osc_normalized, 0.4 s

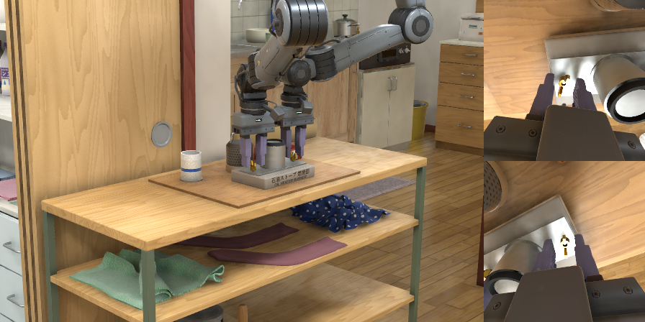R 158 16 68, 0 0 -100, -30 -95 0, 30. L 164 164 68, 0 0 -100, -31 -95 0, 30. Base. Camera -1145 1604 547, 66 -71 -24, -73 -68 0

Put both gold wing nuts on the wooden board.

[0.001, -0.002, -0.001, 0.000, 0.004, -0.005, 1.00, -0.003, -0.001, 0.000, 0.001, -0.001, -0.005, 1.00, 0.000, 0.000, 0.000]
